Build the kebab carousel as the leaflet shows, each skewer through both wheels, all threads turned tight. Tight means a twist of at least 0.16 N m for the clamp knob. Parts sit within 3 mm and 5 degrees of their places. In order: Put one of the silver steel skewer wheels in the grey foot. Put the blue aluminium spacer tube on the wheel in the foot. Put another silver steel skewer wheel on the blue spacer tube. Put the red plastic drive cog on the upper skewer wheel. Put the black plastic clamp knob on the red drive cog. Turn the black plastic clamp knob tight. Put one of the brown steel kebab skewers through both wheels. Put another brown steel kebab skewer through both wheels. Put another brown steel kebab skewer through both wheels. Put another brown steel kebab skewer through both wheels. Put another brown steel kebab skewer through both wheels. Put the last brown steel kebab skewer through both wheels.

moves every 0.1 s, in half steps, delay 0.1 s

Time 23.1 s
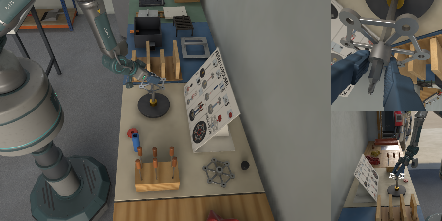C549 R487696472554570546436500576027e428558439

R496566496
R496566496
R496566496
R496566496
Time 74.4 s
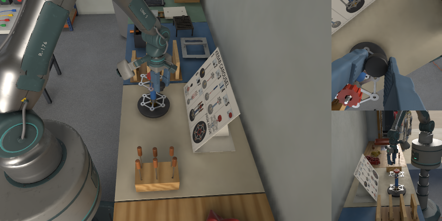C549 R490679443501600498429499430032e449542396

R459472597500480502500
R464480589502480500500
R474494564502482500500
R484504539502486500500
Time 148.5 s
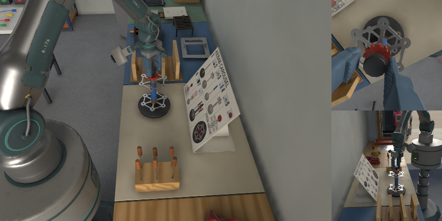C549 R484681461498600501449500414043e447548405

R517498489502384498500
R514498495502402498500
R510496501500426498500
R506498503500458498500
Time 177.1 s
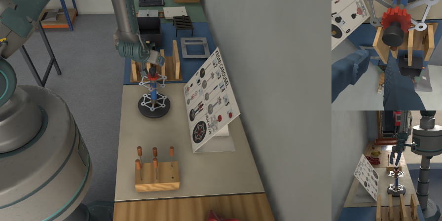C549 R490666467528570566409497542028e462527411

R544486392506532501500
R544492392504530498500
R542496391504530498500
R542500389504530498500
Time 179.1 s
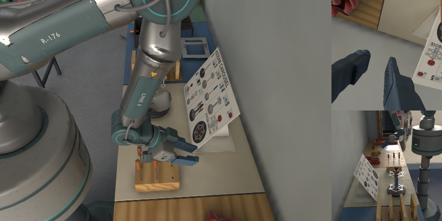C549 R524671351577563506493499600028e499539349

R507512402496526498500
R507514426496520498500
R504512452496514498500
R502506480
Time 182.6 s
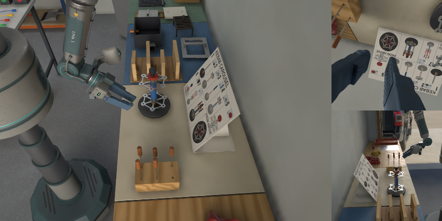C549 R468674419578562493508502600028e443543422

B498509500
hold
hold
hold
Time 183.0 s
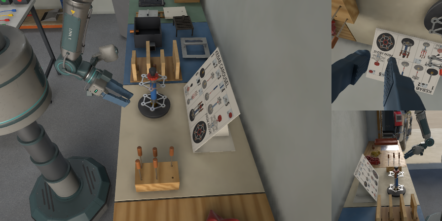C549 R467674420578562493508502600028e441543424

hold
hold
R499494484
R505492462
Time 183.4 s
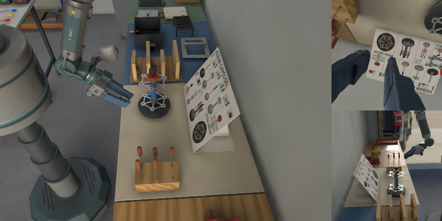C549 R467674419578562493508502600028e441543422

R512494433
R520500415
R525504402
R527504398
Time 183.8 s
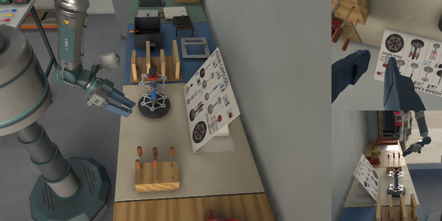C549 R471674403578562493508501600028e438541403

R527502398500502500500
R527500398
R525498396
R525496396
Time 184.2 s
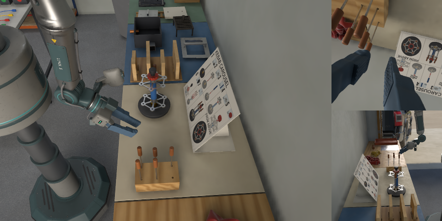C549 R477675381578562493508501600028e430541384

R523494402498502500500
R522492414
R518496437
R514500461
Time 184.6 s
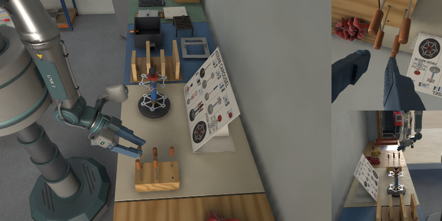C549 R483675363578562492509502600028e424540374

R508502483
hold
hold
hold
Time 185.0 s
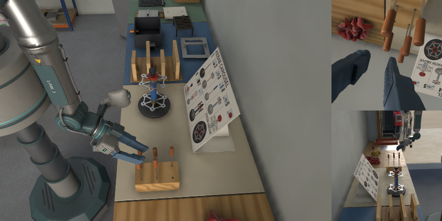C549 R484676361578562492509502600028e423541373

hold
R508506503
R520518504
R534530505
R540536504
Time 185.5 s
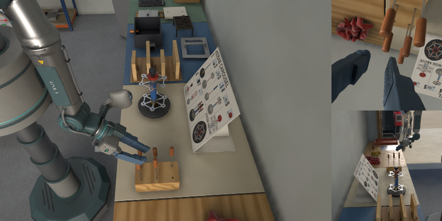C549 R487678361578562492509502600028e426545374

R536534503
R528528501
R518520498
R512516497
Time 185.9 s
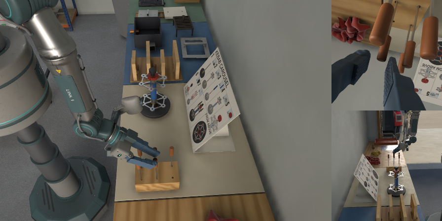C549 R495686361578562492509502600028e430553375

R506508499
hold
hold
hold
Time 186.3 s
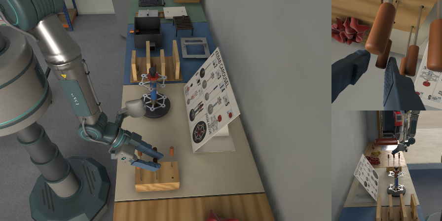C549 R496688361578562492509502600028e430554375

R498496502500500500472
hold
hold
hold
hold
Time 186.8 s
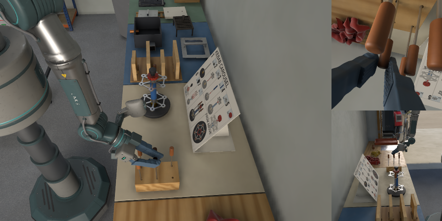C549 R496688360578562492509502600015e430554375

hold
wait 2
R496476502
R496454504
R496428504
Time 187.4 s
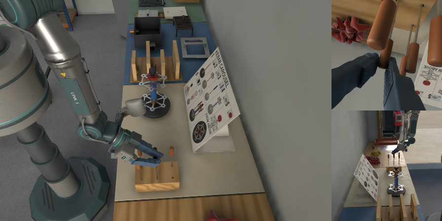C549 R496684361578562491509502600014e429550376

R495414506
R495404506
R495400506
R495394510
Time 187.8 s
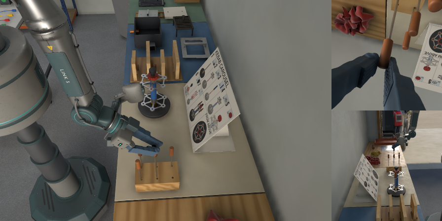C549 R496665362578562491509502600014e424533380

R495386514
R492384521500502500500
R492386527
R491390537
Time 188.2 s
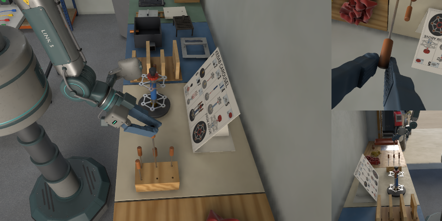C549 R495642366578562490510502599014e414513389

R490394545
R487400557502502498500
R484408567
R481420581502502500500
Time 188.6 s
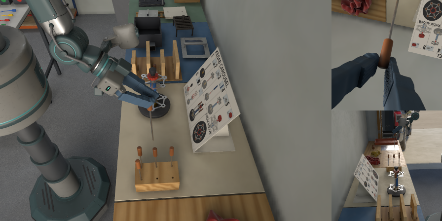C549 R493622377578562490512501599014e402497401

R480434591500502500500
R479450601500504500500
R478464606
R478478610502502500500
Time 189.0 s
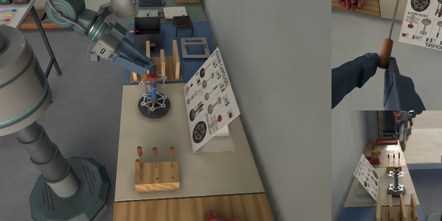C549 R489611397577562488514502599014e393488416

R478492610502502500500
R478504610502504500500
R480514613
R480522611502502500500
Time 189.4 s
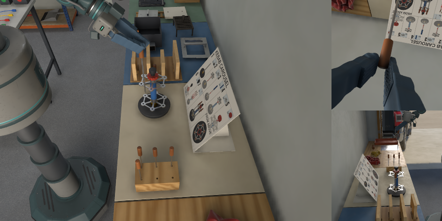C549 R485612420577563486517501599014e391487428

R480528609502502498500
R482532607502504498500
R485538605502504500500
R485544605502504500500
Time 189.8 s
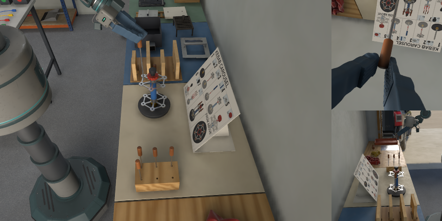C549 R482619442576563484520500598014e396491442

R485548601
R487552599502502500500
R489554595502504500500
R490556587502504500500
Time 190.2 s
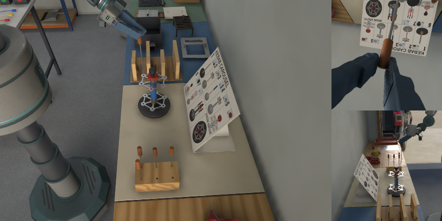C549 R480630463576563482523499597014e403500459

R491556578502504500500
R493548556
R495534532502502500500
R497516510
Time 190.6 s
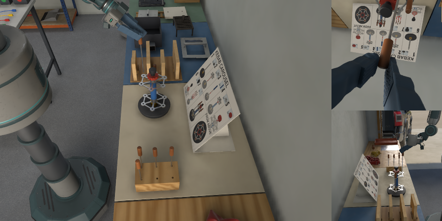C549 R479640475575563481526499597014e406509471

hold
R498498498
hold
R500498498
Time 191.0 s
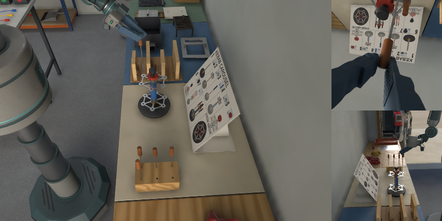C549 R479641476575563481526498597014e407510472

R501502492500500502500
R501504486500500504500
R501510488
R501518494
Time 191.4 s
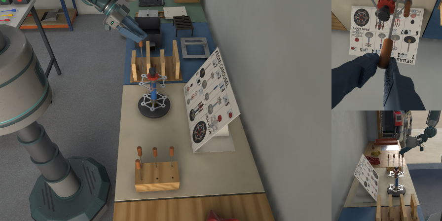C549 R479642474574564481526499597014e408510471

R498526498
R498530500
R498544498
R498560498
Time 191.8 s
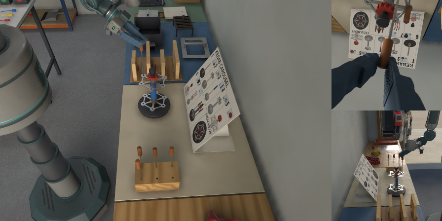C549 R479650474574564481526499597014e412516473

R498574498
R498578498
R498576498
R498570496
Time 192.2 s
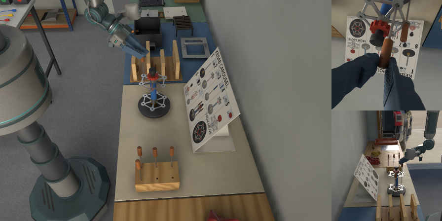C549 R480666474574564480526499596014e420531479

R498556498
R498540498
R496518498
R498504498
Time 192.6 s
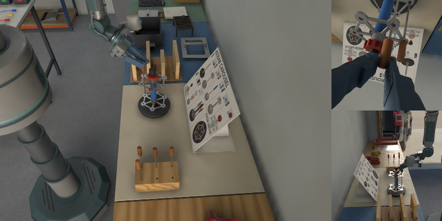C549 R480675474574564481526499597014e423539481

hold
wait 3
R498498496
hold
hold
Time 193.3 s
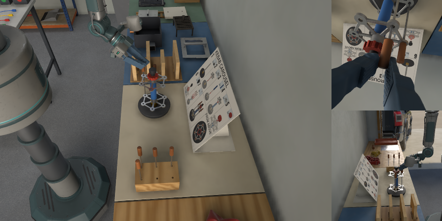C549 R480675474574564481526499597014e423539480

hold
R498498500
R496502502500500498500
R496506502
